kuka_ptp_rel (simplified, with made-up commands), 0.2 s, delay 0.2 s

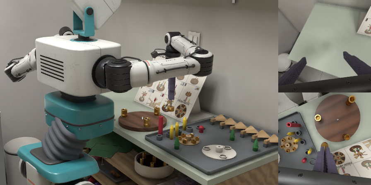R joints 94 20 -83 87 93 -99 -77, 481 -66 141, 0 0 -100, 58 81 0, 5. L joints -19 63 47 133 -115 103 -142, 371 474 159, 47 17 -87, 34 -94 0, 128. Torso joints 309. Base. Camera -683 -1168 618, 64 72 -28, 75 -66 2

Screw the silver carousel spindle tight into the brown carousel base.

R: PTP_REL {A1 0.23, A2 -2.50, A3 -0.38, A4 1.43, A5 0.20, A6 0.54, A7 -14.34}
R: GRIP(0.0)
L: PTP_REL {A1 -0.09, A2 -0.13, A3 -0.04, A4 0.05, A5 -0.14, A6 -0.08, A7 -0.05}
SET_torso({t1 0.9})
